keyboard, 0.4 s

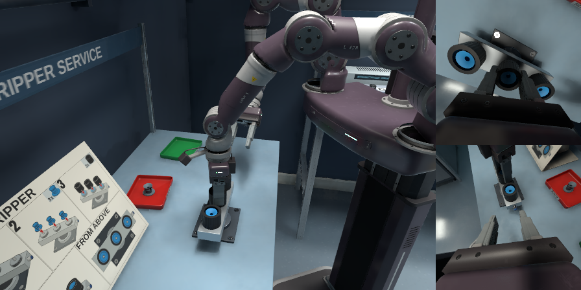R 71 468 853, -26 67 -70, -94 0 35, 47. L 1 531 665, 0 100 0, -8 0 100, 48. Base. Camera 638, 0 49 87, 100 0 0

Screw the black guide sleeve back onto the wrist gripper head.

L> f1 q50 z11
